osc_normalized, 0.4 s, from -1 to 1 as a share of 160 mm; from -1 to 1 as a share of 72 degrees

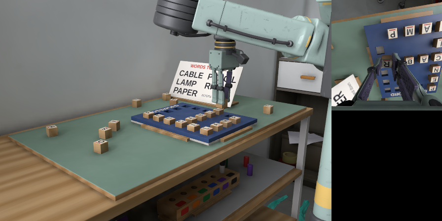R 592 72 95, 0 1 -100, -27 96 1, 25. Base. Camera -298 618 335, 90 -36 -27, -37 -93 -1

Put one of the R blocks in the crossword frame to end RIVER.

[-0.054, -0.124, -0.137, 0.003, 0.000, 0.088, 0.73, 0.000, 0.000, 0.000]
